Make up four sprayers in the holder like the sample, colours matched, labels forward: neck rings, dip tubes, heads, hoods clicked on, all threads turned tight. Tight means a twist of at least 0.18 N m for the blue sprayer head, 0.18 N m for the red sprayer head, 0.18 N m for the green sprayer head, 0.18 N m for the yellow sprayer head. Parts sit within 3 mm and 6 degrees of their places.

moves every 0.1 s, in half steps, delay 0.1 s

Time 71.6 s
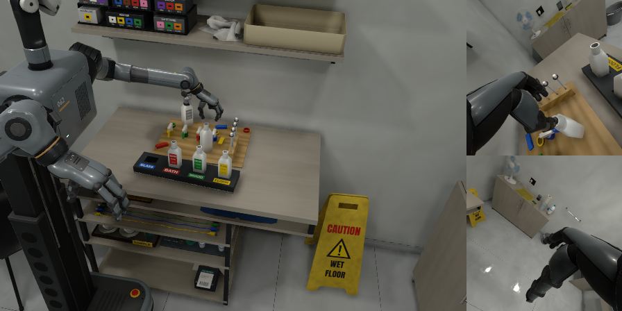C537 R432653412501600500599499484096t517487622i529606623m506607625r482607621e333656404 L480754659500600500401500517048t516486623i526421625m506421624r487460566e373687644

L486510508500538500500
L485512506500538500500
L488514504500532500500
L492514503500524500500
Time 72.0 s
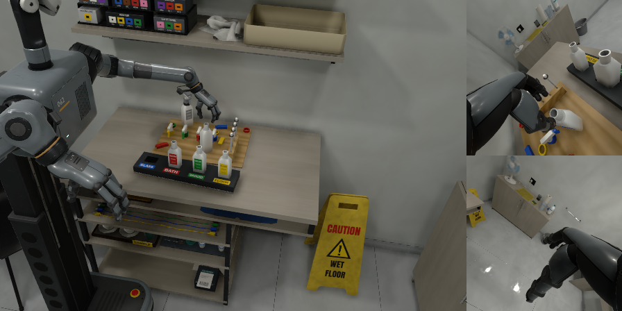C537 R432653412501600500599499484096t517487622i529606623m506607625r482607621e333656404 L477757660500600500410500543048t516486623i526421625m506421624r487460566e376687645

L494510502501514502500
L497506500501506502500
L500502500
hold
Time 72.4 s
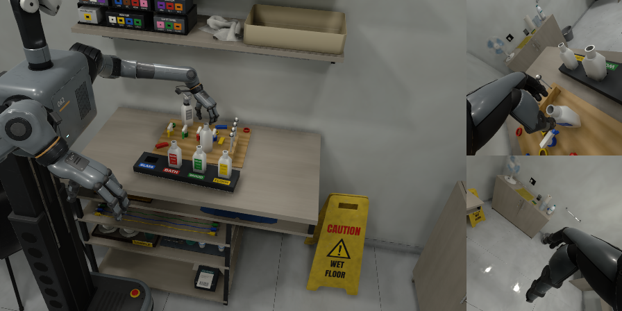C537 R432653412501600500599499484096t517487622i529606623m506607625r482607621e333656404 L476759661500600500414500551048t516486623i526421625m506421624r487460566e378687644

hold
L497506500t500495500i500505500m500505500
L497512500
L496520501t500495500i500505500m500505500
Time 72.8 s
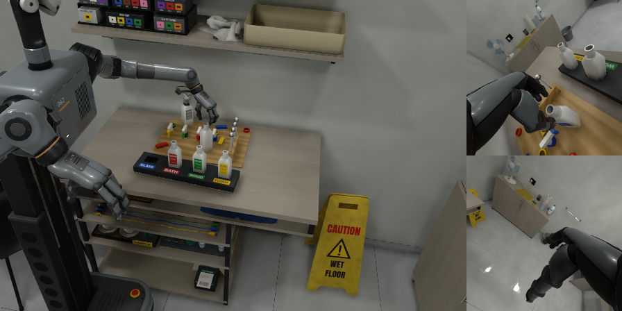C537 R432653412501600500599499484096t517487622i529606623m506607625r482607621e333656404 L476760661500600500414500551042t516482623i526424625m506424624r487460566e378688644

L498526501499500498500t500496500i500505500m500505500
L500526500t500496500i500505500m500505500
L500522500i500505500m500505500
L500516500t500496500i500505500m500505500
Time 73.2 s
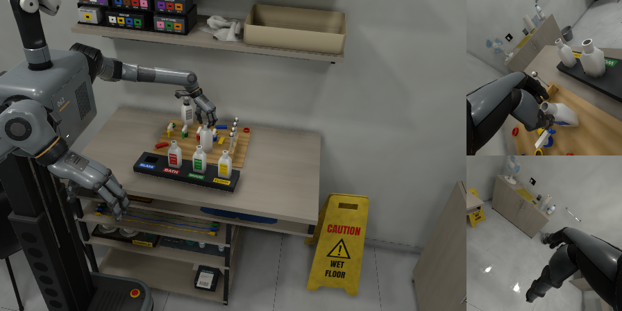C537 R432653412501600500599499484096t517487622i529606623m506607625r482607621e333656404 L476765661500600500414500551032t517478623i526430625m506430624r487460566e379690643

Lt500496500i500505500m500505500
L500502500t500496500i500505500m500505500
Lt500496500i499505500m500505500
Lt500496500i499505500m500505500
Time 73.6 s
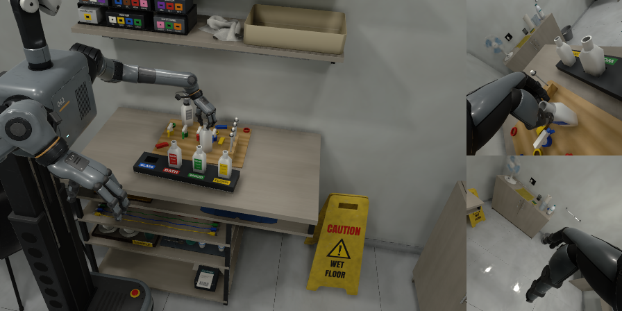C537 R432653412501600500599499484096t517487622i529606623m506607625r482607621e333656404 L476766661500600500414500551021t517474624i525436625m506436624r487460566e380691642

Lt500496500i499506500m500505500
Lt500501500i499506500m500499500
Lt500496499i500502499m500502499
Lt501488497i500504498m500505498r500500498
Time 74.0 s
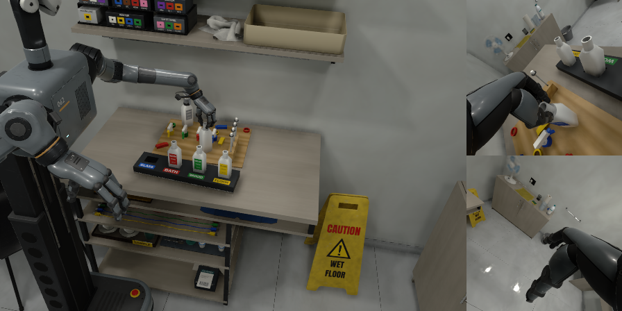C537 R432653412501600500599499484096t517487622i529606623m506607625r482607621e333656404 L476766661500600500414500551019t516474624i525440625m506438625r487460566e380691642

Lt502483495i500505497m500507497r500500497
Lt502485496
Li499507498m500507497r500500497
Lt501487497r500500497
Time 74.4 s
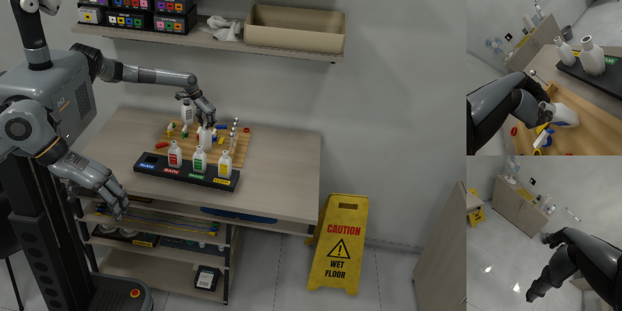C537 R432653412501600500599499484096t517487622i529606623m506607625r482607621e333656404 L476766661500600500414500551016t517471623i525440624m506438624r487460563e380691642

hold
Lr500500497
hold
hold
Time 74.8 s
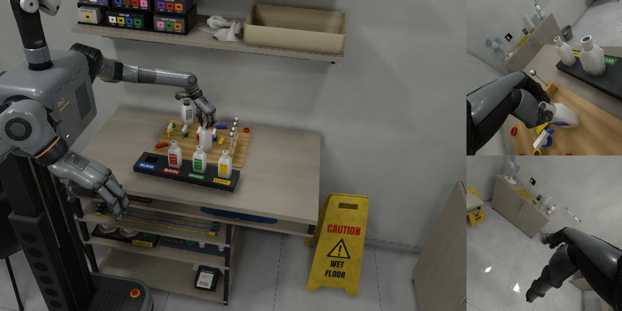C537 R432653412501600500599499484096t517487622i529606623m506607625r482607621e333656404 L476766661500600500414500551016t517471623i525440625m506438624r487460559e380691642

Lr500499498
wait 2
L500472500r500499499
L498444501500496500500
L494436502500482500500e466464522
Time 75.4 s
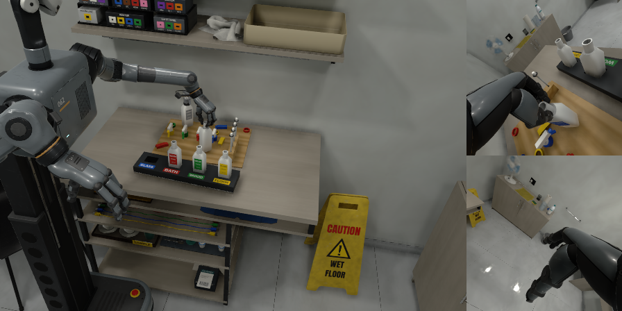C537 R432653412501600500599499484096t517487622i529606623m506607625r482607621e333656404 L476761661500600500413500550016t517471623i525440625m506438624r487458557e377688644

L488446504500470500500e456466517
L486460505500464500500t501485496m500508497r500499499
L486474505500462500500t502483495i499508497m500509496
L486482505500460500500t502481494i499509497m500510496
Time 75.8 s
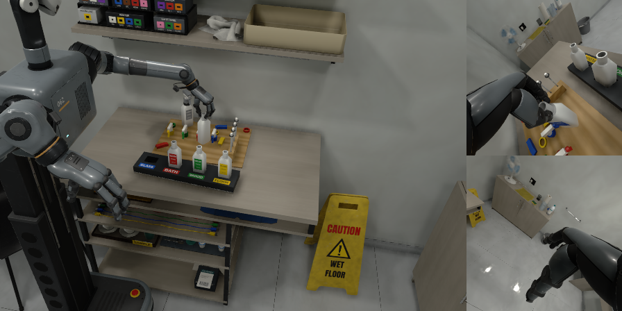C537 R432653412501600500599499484096t517487622i529606623m506607625r482607621e333656404 L474752662500600500405500530015t517471623i525440625m506438624r486457556e370683646

L487488502500460500500
L487490502499462498500
L484490502499462498500
L483492500500460500500
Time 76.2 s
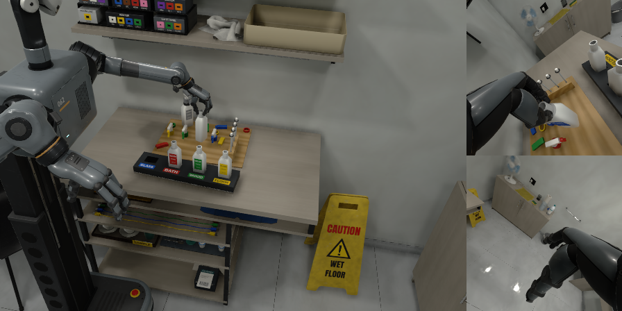C537 R432653412501600500599499484096t517487622i529606623m506607625r482607621e333656404 L470749663501600500400501498015t517471623i525441624m506438624r486457556e361684644

L482494498500460500500
L482494498500462500500
L482494496500462500500
L481494494501460502500
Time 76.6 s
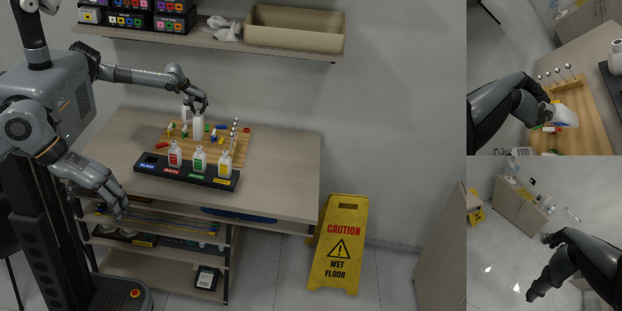C537 R432653412501600500599499484096t517487622i529606623m506607625r482607621e333656404 L467748662500600500404501473015t517471623i525441624m506438624r486457556e356688640

L480494492501460502500
L477494489500462500500
L475494486500462500500
L471496484500462500500
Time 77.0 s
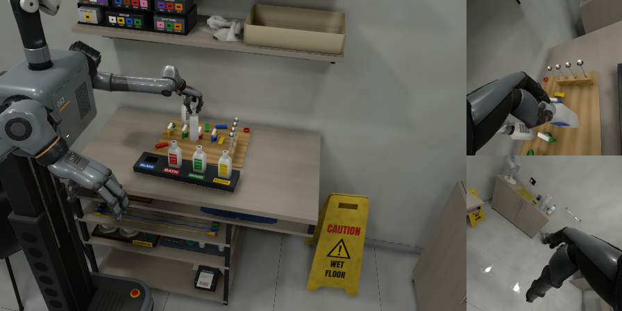C537 R432653412501600500599499484096t517487622i529606623m506607625r482607621e333656404 L462746661500600500416500446015t517471623i525440625m506438624r486457556e353696633

L470498482500462500500
L467500477500462503500
L464500474500462503500
L460502472500462500500
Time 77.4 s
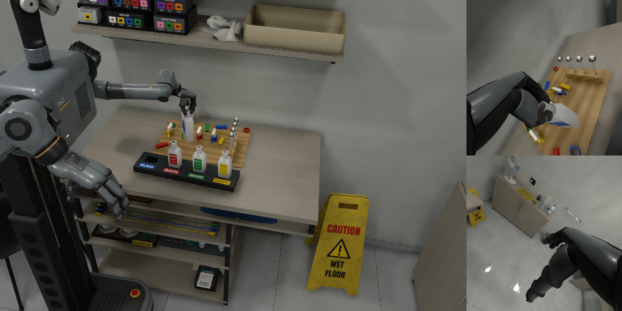C537 R432653412501600500599499484096t517487622i529606623m506607625r482607621e333656404 L454746656500600500438500422015t517471623i525440625m506438624r486457556e349703624

L455506468500462500500e482520464
L450508464501462502500e480516462
L445510461501462502500e479516456
L441512459498460501500e474514450
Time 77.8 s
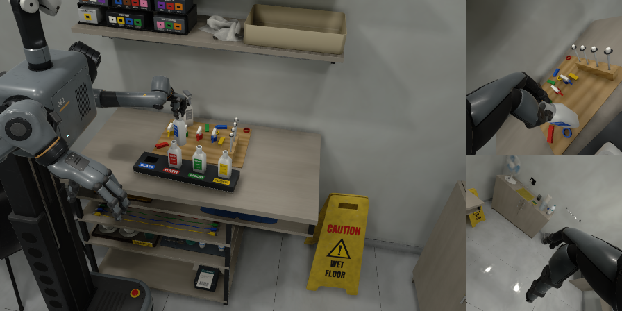C537 R432653412501600500599499484096t517487622i529606623m506607625r482607621e333656404 L444747648500600501462501407015t517471623i525440625m506438624r486457556e345707615

L436516455498460501500
L432518453501462502500
L428522451501462502500
L425524450500462503500e458490459
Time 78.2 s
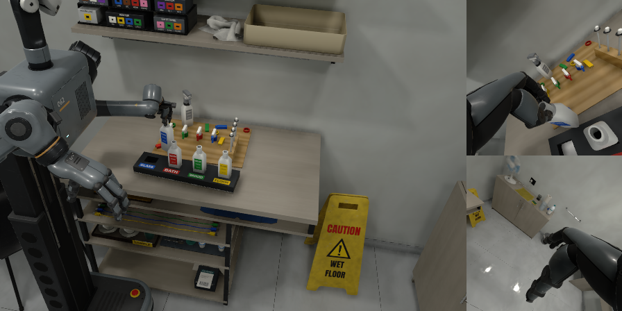C537 R432653412501600500599499484096t517487622i529606623m506607625r482607621e333656404 L431750640500600501488501401015t517471623i525440625m506438624r486457556e339709605

L425524450498464501500e458478479
L437520459498472501500e463474492
L455516471498480501500e474478501
L477510485500488503500e489488505
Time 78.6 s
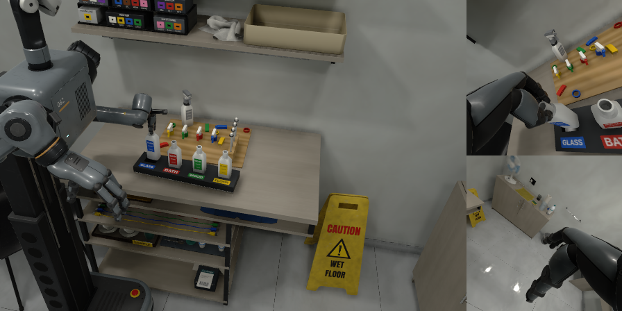C537 R432653412501600500599499484096t517487622i529606623m506607625r482607621e333656404 L417754630499600500512501401015t517471623i525441625m506438624r486457556e331705599

L492504496t501488497i500506498m500508497e498496504
hold
hold
hold
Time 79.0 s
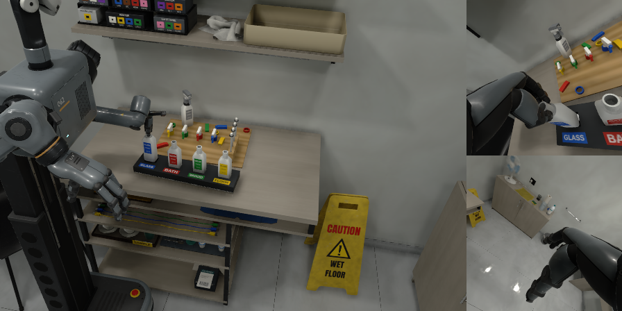C537 R432653412501600500599499484096t517487622i529606623m506607625r482607621e333656404 L415755629498600500515501401015t517471623i525440624m506438625r486457556e329703600

L502502503
L503506505501498502500
L503508505
L501508502
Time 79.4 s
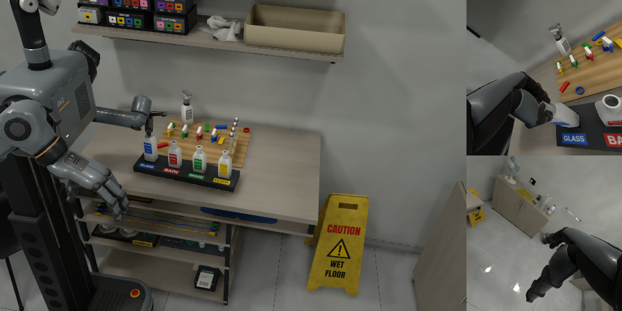C537 R432653412501600500599499484096t517487622i529606623m506607625r482607621e333656404 L415756630498600501516501401015t517471623i525441624m506438625r486457556e330704600

L500508500
L498510501
L498512501
L500512500
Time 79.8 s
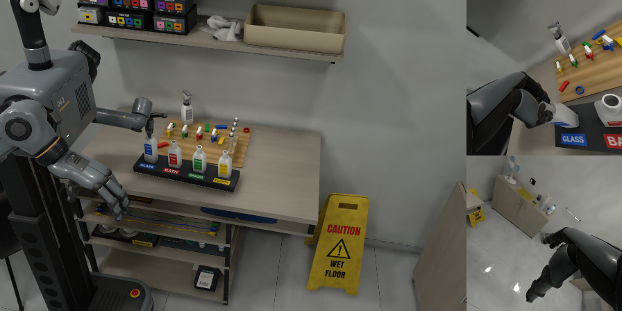C537 R432653412501600500599499484096t517487622i529606623m506607625r482607621e333656404 L415759630498600501516501401015t517471623i525441624m506438625r486457556e330704599

L500510500
L500510500
L500510500
L500510500
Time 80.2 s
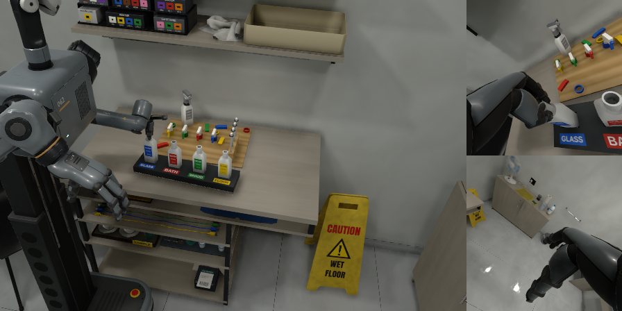C537 R432653412501600500599499484096t517487622i529606623m506607625r482607621e333656404 L415761630497600501516501401015t517471623i525441624m506438625r486457556e331705599

L500512500
L500512500
L500510500
L500510500
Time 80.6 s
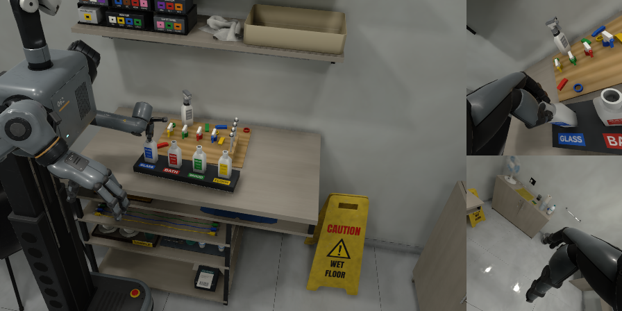C537 R432653412501600500599499484096t517487622i529606623m506607625r482607621e333656404 L415763630497600501516501401015t517471623i525441624m506438625r486457556e331705599

L500512500
L500510500
L500506500
Lt501486496m500509496
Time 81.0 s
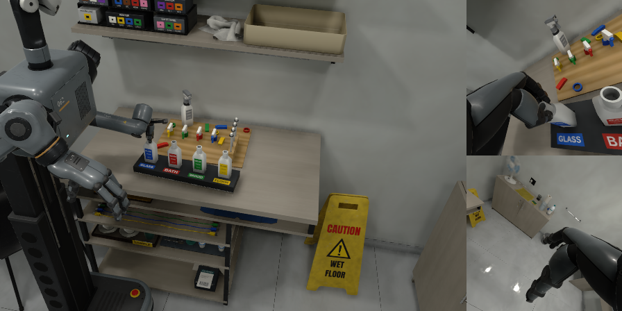C537 R432653412501600500599499484096t517487622i529606623m506607625r482607621e333656404 L415765630498600501516501401015t517471623i525441624m506438624r486457556e331705599

L500500500t501484495
Lt502482495i500507498m500510496
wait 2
Li499508497
hold
Lt501483495
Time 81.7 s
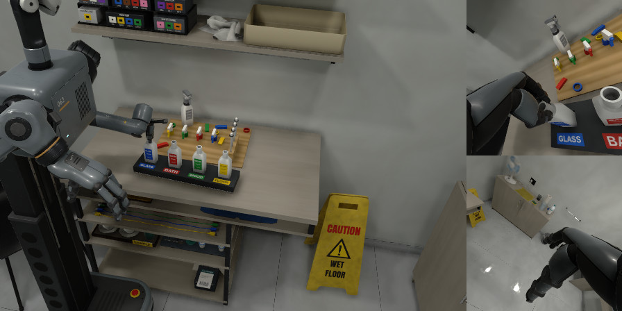C537 R432653412501600500599499484096t517487622i529606623m506607625r482607621e333656404 L415765630498600501516501401015t517471623i525441624m506438625r486457556e331705599

L500502500t501492498i500503499m500505498
Lt501500500i500499500m500499500
Lt500501500i500499500
Lt500501500i500498500m500498500
Lt500502500i500498500m500498500
Lt500503500i500497500m500497500
Lt500509500i501489500m500491500r500502504
Lt500513500i501484500m500487500r500501505
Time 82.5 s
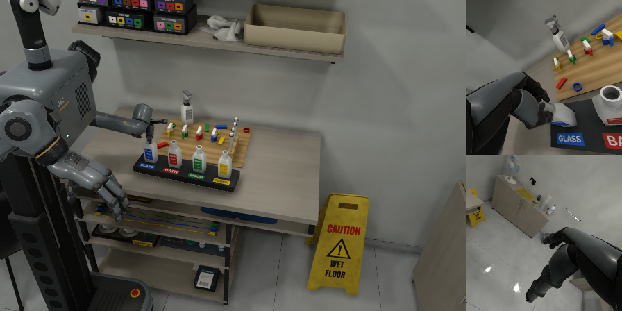C537 R432653412501600500599499484096t517487622i529606623m506607625r482607621e333656404 L415765630498600501516501401021t517474624i525437625m506435625r486457556e331705599

Lt500516500i502481500m500483500r500501505
Li501486500m500487500r500501506
Lr500501505
Lr500501504
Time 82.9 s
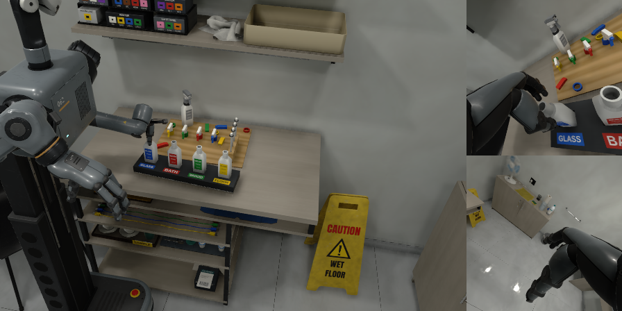C537 R432653412501600500599499484096t517487622i529606623m506607625r482607621e333656404 L415765630498600501516501401055t517489624i527418625m506418625r487459562e331705599

hold
Lr500500501
Lr500500501
L500498500
L500480500
L500454500
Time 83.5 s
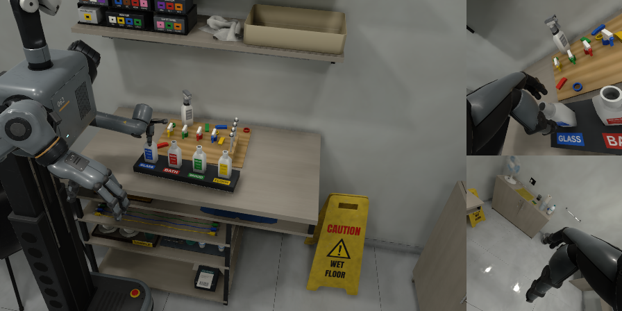C537 R432653412501600500599499484096t517487622i529606623m506607625r482607621e333656404 L415765630498600501516501401061t517492624i527415625m506415625r487460567e331705599

L510432510500496497500
L527422527501488494500
L545426546503492493500e550526528
L560436563503502498500e558522550
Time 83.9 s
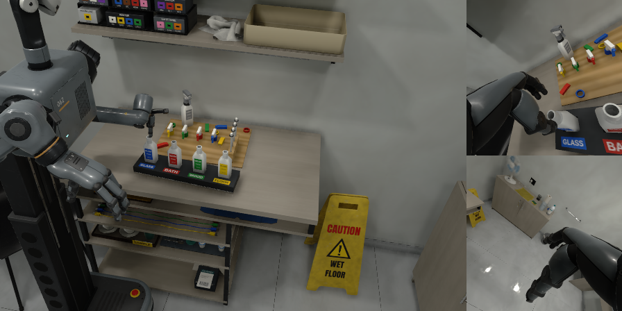C537 R431653412501600500599499484096t517487622i529606623m506607625r482607621e333656404 L419750634501600501521501402061t517492624i527415625m506415625r487460567e336708601

L559434569503512500500e558514557
L551422564500514500500e554506555
L537410552498512501500e552502549
L525398539e554500545
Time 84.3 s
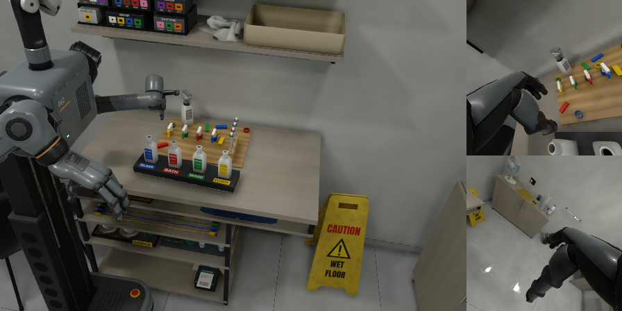C537 R432653412501600500599499484096t517487622i529606623m506607625r482607621e333656404 L429737646501600502514502401061t517492624i527415625m506415625r487460567e345710610

L521404529502502496500e580540482
L509438516502500499500e620584382
L500472500500498503500e608566379
L500480493499498506500e566526441
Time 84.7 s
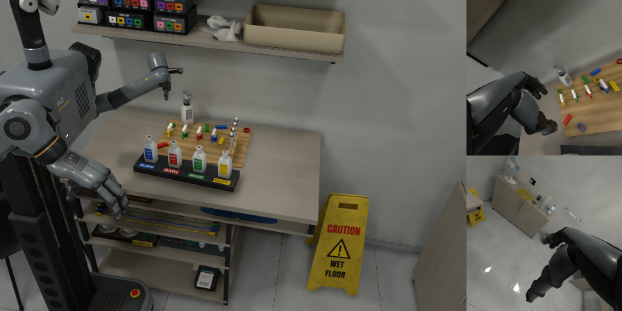C537 R431653413501600499599499484096t517487622i529606623m506607625r482607621e333656404 L433718653502600501512501401061t517492624i527415625m506415625r487460567e368721598

L500472503501498502500e552510473
L497472507500496500500e564510466
L497472507e571508462
L501466504e578500461
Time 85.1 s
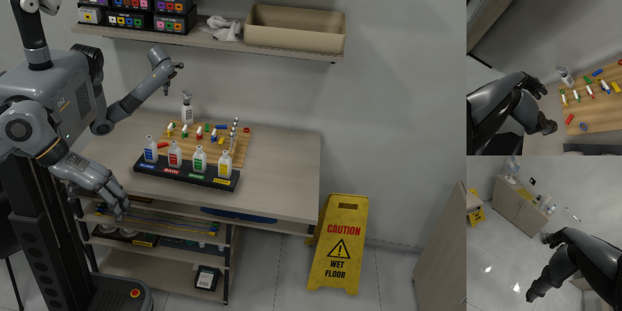C537 R431653412501600500599499484096t517487622i529606623m506607625r482607621e333656404 L433712653501600501514501401061t517492624i527415625m506415625r487460567e381723591

L502456503500496503500e594492463
L503460500e585488471
L500478500e546492485
L498494501500498500500e512498496
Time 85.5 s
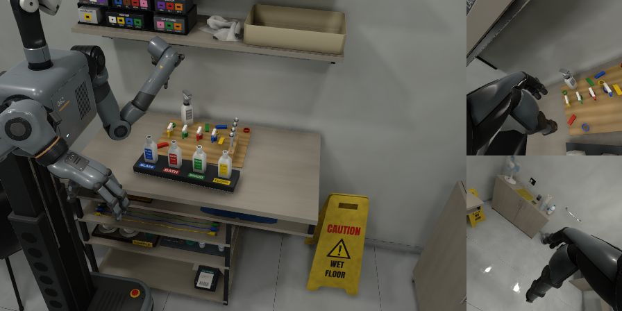C537 R432653412501600500599499484096t517487622i529606623m506607625r482607621e333656404 L433705654500600500516500401061t517492624i527415625m506415625r487460567e395722586

hold
hold
hold
hold
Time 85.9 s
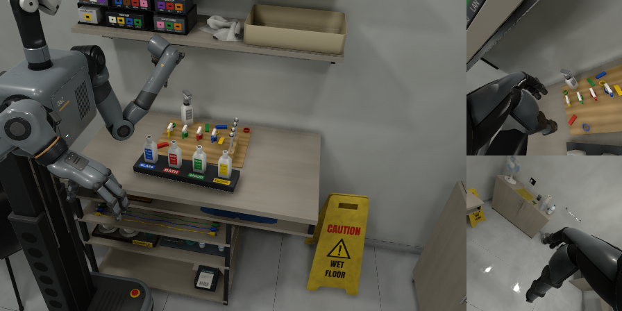C537 R431653412501600500599499484096t517487622i529606623m506607625r482607621e333656404 L433704654500600500516500401061t517492624i527415625m506415625r487460567e397721586

hold
hold
L500500500
hold
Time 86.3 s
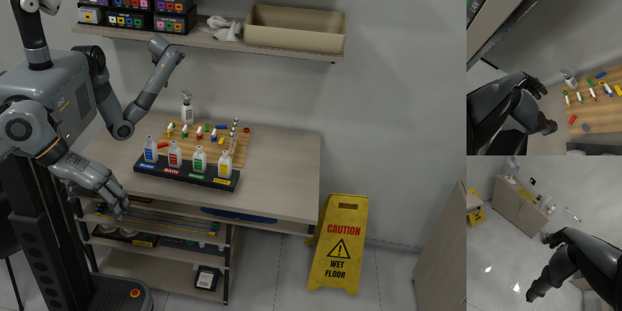C537 R432653412501600500599499484096t517487622i529606623m506607625r482607621e333656404 L433704654500600500516500401061t517492624i527415625m506415625r487460567e397721586

hold
hold
B505500500
B514500500
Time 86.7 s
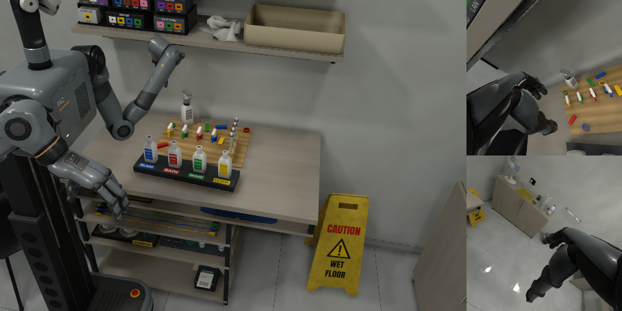C537 R432653412501600500599499484096t517487622i529606623m506607625r482607621e333656404 L433704654500600500516500401061t517492624i527415625m506415625r487460567e397721586

B525500500
B535500500
B545500500
B553500499
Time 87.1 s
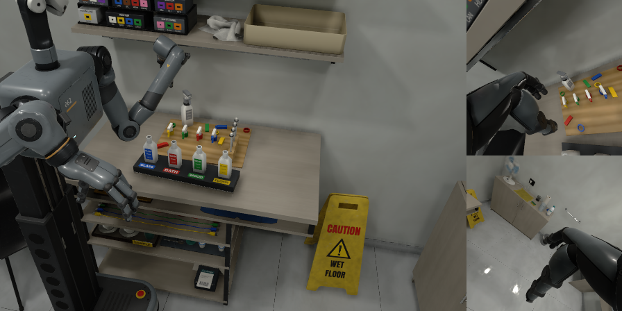C537 R440653411502600500599498484096t517487622i529606623m506607625r482607621e343656402 L441704652501600500516500401061t517492624i527415625m506415625r487460567e406721584

B559500499
B564500499
B567500500
B568500500
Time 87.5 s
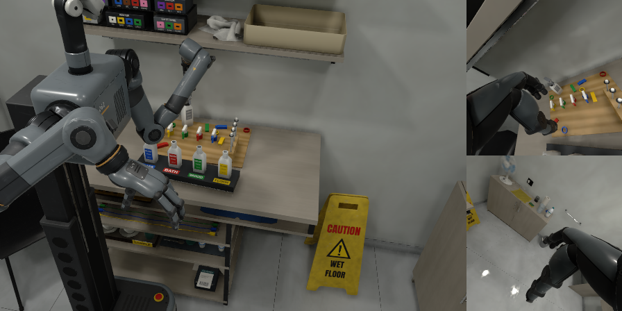C537 R469653406501600500599499484096t517487622i529606623m506607625r482607621e374656397 L471704647500600500516500401061t517492624i527415625m506415625r487460567e438721579

B567500500
B564500500
B559500500
B553500500
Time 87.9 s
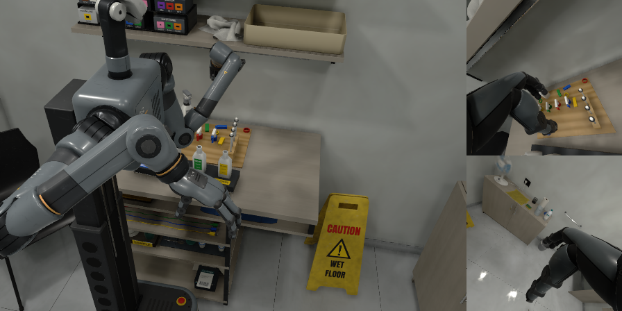C537 R498654401501600500599499484096t517487622i529606623m506607625r482607621e401656392 L499704642500600500516500401061t517492624i527415625m506415625r487460567e465721574

B546500499
B537500499
B527500500
B516500500
